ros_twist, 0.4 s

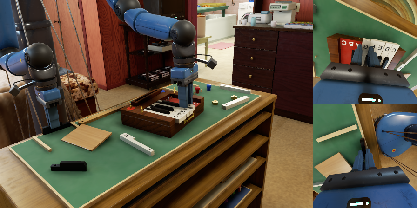R 328 -263 40, 0 0 -100, -96 28 0, 10. L 669 10 81, 4 -1 -100, 1 -100 1, 20. Base. Camera 1075 -720 423, -54 75 -38, 82 57 -5

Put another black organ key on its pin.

right_twist: {linear: {x: 0.001, y: 0.003, z: 0.038}, angular: {x: 0.01, y: -0.04, z: 0.01}}
right_gripper: {position: 0.000}
left_twist: {linear: {x: 0.000, y: 0.000, z: -0.001}, angular: {x: 0.00, y: 0.01, z: 0.00}}
left_gripper: {position: 0.035}
cmd_vel: {linear: {x: 0.000, y: 0.000}, angular: {z: 0.000}}
